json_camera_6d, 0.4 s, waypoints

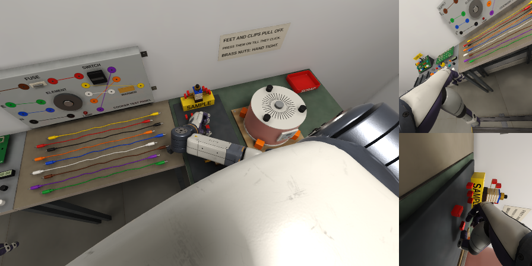R 41 -29 849, 74 14 66, -27 -83 48, 12, tips 17 28 106, 18 66 107, 6 44 75, -10 40 66, -21 39 59. L -465 342 486, 0 50 87, 56 72 -41, 96, tips 15 12 123, 21 -106 124, 4 -106 125, -13 -107 122, -28 -104 102. Base. Head -34 60. Camera 1524, 0 -50 -87
{"right": {"position": [0.041, -0.029, 0.849], "rotation": [-0.620, 0.533, 0.576, -0.274, -0.835, 0.478], "gripper": 0.012, "thumb": [0.017, 0.028, 0.106], "index": [0.018, 0.066, 0.107], "middle": [0.006, 0.044, 0.075], "ring": [-0.010, 0.040, 0.066], "little": [-0.021, 0.039, 0.059]}, "left": {"position": [-0.465, 0.342, 0.486], "rotation": [0.828, -0.487, 0.278, 0.561, 0.719, -0.411], "gripper": 0.096, "thumb": [0.015, 0.012, 0.123], "index": [0.021, -0.106, 0.124], "middle": [0.004, -0.106, 0.125], "ring": [-0.013, -0.107, 0.122], "little": [-0.028, -0.104, 0.102]}, "base": [0.000, 0.000, 0.000], "head": [-0.594, 1.052]}

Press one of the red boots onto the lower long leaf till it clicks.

{"right": {"position": [0.041, -0.025, 0.854], "rotation": [-0.620, 0.533, 0.575, -0.275, -0.835, 0.477], "gripper": 0.012, "thumb": [0.017, 0.027, 0.106], "index": [0.018, 0.066, 0.107], "middle": [0.006, 0.044, 0.074], "ring": [-0.010, 0.041, 0.066], "little": [-0.021, 0.039, 0.059]}, "left": {"position": [-0.465, 0.342, 0.487], "rotation": [0.828, -0.487, 0.278, 0.561, 0.719, -0.411], "gripper": 0.096, "thumb": [0.015, 0.012, 0.123], "index": [0.021, -0.106, 0.124], "middle": [0.004, -0.106, 0.125], "ring": [-0.013, -0.107, 0.122], "little": [-0.028, -0.104, 0.102]}, "base": [0.000, 0.000, 0.000], "head": [-0.596, 1.050]}
